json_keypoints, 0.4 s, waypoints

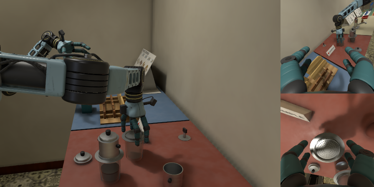R 527 -169 97, 0 0 -100, 0 -100 0, 95, tips 19 -56 131, 19 56 131, -19 56 131, -19 -56 131. L 455 250 334, 45 -84 -30, -88 -35 -32, 88, tips 19 52 131, 19 -52 131, -19 -52 131, -19 52 131. Base. Camera 192 -821 498, 46 83 -32, 88 -48 0
{"right": {"points": [526.4, -168.8, 216.6, 526.2, -110.9, 96.7, 526.8, -226.3, 96.6], "thumb": [18.9, -56.0, 130.9], "index": [18.6, 55.6, 130.9], "middle": [-18.6, 55.6, 130.8], "ring": [-18.6, -55.7, 131.1]}, "left": {"points": [401.0, 350.6, 370.3, 407.3, 230.6, 316.9, 502.1, 268.7, 351.0], "thumb": [18.6, 52.0, 131.1], "index": [18.6, -51.9, 131.0], "middle": [-18.6, -51.9, 131.0], "ring": [-18.6, 51.9, 131.0]}, "base": [0.0, 0.0, 0.000]}

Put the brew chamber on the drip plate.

{"right": {"points": [519.8, -184.6, 255.6, 525.1, -132.6, 135.8, 526.9, -236.0, 135.7], "thumb": [18.9, -50.0, 130.9], "index": [18.6, 48.5, 131.4], "middle": [-18.6, 48.5, 131.3], "ring": [-18.6, -49.0, 131.6]}, "left": {"points": [401.0, 350.7, 370.4, 407.3, 230.7, 316.7, 502.3, 268.9, 351.0], "thumb": [18.6, 52.5, 131.3], "index": [18.6, -51.7, 130.9], "middle": [-18.6, -51.7, 130.9], "ring": [-18.6, 51.8, 130.9]}, "base": [0.0, -0.1, 0.000]}
